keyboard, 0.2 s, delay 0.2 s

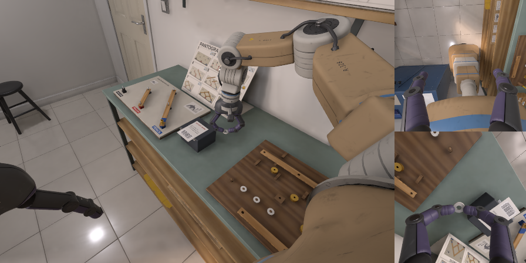R 105 493 538, -1 100 0, -100 -1 9, 14, tips 0 -18 130, 0 13 131. L -210 283 86, 0 100 -1, 76 0 65, 126, tips 0 75 146, 0 -74 147. Base. Head -40 42. Camera 633, 0 67 74, 100 0 0

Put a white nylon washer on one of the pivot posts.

R> r1 x14
